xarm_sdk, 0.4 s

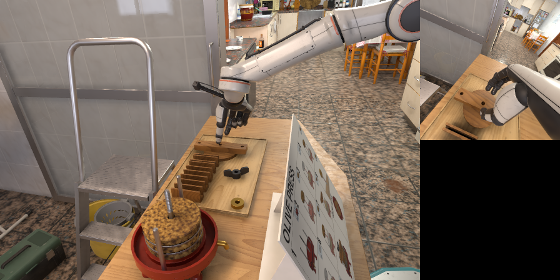R 839 -60 89, 26 3 -96, 11 -99 0, 52, tips 21 30 177, 34 103 178, 9 103 178, -14 57 94, -30 56 85. Base. Camera 481 781 555, 39 -79 -47, -91 -40 -7
arm.set_servo_cartesian([839.3, -59.6, 88.9, -179.8, -15.4, 6.2])
arm.set_gripper_position(325)
arm.move_thumb(21.3, 29.9, 176.6)
arm.move_index(33.9, 103.3, 177.7)
arm.move_middle(8.8, 103.2, 178.1)
arm.move_ring(-13.9, 57.0, 94.0)
arm.move_little(-30.2, 55.8, 84.8)
base.move(0.0, 0.0, 0.0)

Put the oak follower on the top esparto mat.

arm.set_servo_cartesian([841.0, -59.7, 80.5, -179.9, -15.4, 6.1])
arm.set_gripper_position(324)
arm.move_thumb(21.4, 29.7, 176.6)
arm.move_middle(8.7, 103.6, 178.1)
arm.move_ring(-13.9, 57.0, 94.1)
arm.move_little(-29.7, 55.3, 84.0)
base.move(0.0, 0.1, 0.0)
